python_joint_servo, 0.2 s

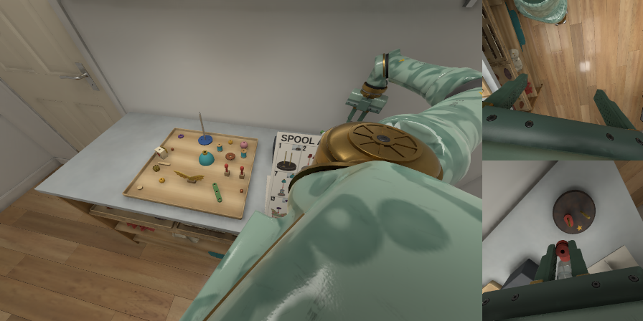R joints 93 123 -94 68 -116 101 7, 58 -772 167, 0 -1 -100, -100 5 0, 21. L joints 142 62 -112 127 155 -114 99, 349 264 326, 0 0 -100, 0 100 0, 110. Torso joints 335. Base. Head -55 48. Camera 112 -65 549, 38 -55 -74, -82 -57 0
right.servo_j([1.615, 2.148, -1.638, 1.192, -2.028, 1.757, 0.118])
right.gripper.move(0.021)
left.servo_j([2.479, 1.086, -1.954, 2.224, 2.698, -1.985, 1.734])
left.gripper.move(0.110)
torso.move(0.335)
base.move(0.000, 0.000, 0.000)
head.move(-0.959, 0.839)

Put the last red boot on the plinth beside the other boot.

right.servo_j([1.595, 2.181, -1.676, 1.080, -1.960, 1.717, -0.155])
right.gripper.move(0.015)
left.servo_j([2.479, 1.085, -1.954, 2.223, 2.698, -1.985, 1.734])
